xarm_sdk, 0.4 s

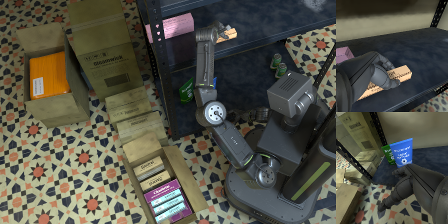R 330 -135 290, 47 66 -59, 69 -69 -21, 81, tips 13 -10 103, 18 89 104, 3 90 105, -11 90 102, -24 88 86. L 436 -259 821, -45 -41 -79, -69 72 2, 25, tips 12 -19 105, 17 -57 105, 4 -57 105, -11 -57 102, -23 -56 92. Camera 90 670 1998, 29 -37 -88, -87 -48 -9
right.set_servo_cartesian([329.8, -134.6, 289.9, -160.2, -51.0, 29.6])
right.set_gripper_position(850)
right.move_thumb(12.5, -10.4, 103.3)
right.move_index(17.8, 89.0, 104.3)
right.move_middle(3.3, 89.6, 105.3)
right.move_ring(-10.6, 89.9, 102.2)
right.move_little(-23.7, 87.9, 85.8)
left.set_servo_cartesian([435.9, -258.7, 821.0, 178.7, -37.6, -135.5])
left.set_gripper_position(264)
left.move_thumb(12.3, -19.1, 104.5)
left.move_index(16.8, -56.8, 105.1)
left.move_middle(4.0, -56.8, 105.2)
left.move_ring(-10.7, -56.6, 102.2)
left.move_little(-23.2, -55.7, 91.8)

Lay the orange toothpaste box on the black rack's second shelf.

right.set_servo_cartesian([329.8, -134.5, 289.9, -160.4, -51.0, 29.7])
left.set_servo_cartesian([436.9, -258.9, 815.6, 178.8, -37.5, -135.4])
left.set_gripper_position(105)
left.move_thumb(12.6, -36.2, 100.5)
left.move_index(16.8, -49.2, 103.5)
left.move_middle(4.1, -52.3, 103.8)
left.move_ring(-10.4, -53.8, 101.5)
left.move_little(-22.8, -54.4, 91.7)
